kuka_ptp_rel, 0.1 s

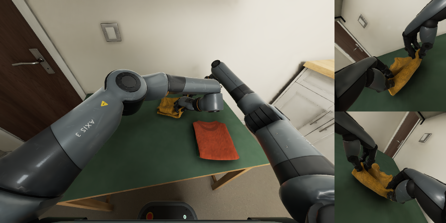R joints 65 34 -36 44 107 -78 -67, 706 -139 67, -2 29 -96, 20 94 28, 3, tips 14 46 123, 25 62 125, 6 68 124, -14 59 121. L joints 102 3 -99 53 -114 97 -56, 594 -87 66, 23 17 -96, -59 -76 -28, 4, tips 17 -44 123, 25 -62 126, 6 -67 124, -13 -57 121. Torso joints 529. Base. Head 0 46. Camera 131 0 525, 70 0 -72, 0 -100 0

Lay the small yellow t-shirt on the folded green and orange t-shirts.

R: PTP_REL {A1 -1.17, A2 1.29, A3 0.50, A4 1.78, A5 0.10, A6 0.76, A7 0.69}
R: GRIP(0.0)
L: PTP_REL {A1 0.27, A2 -0.60, A3 -0.06, A4 -0.44, A5 -0.40, A6 -0.62, A7 -0.85}
L: GRIP(0.4)
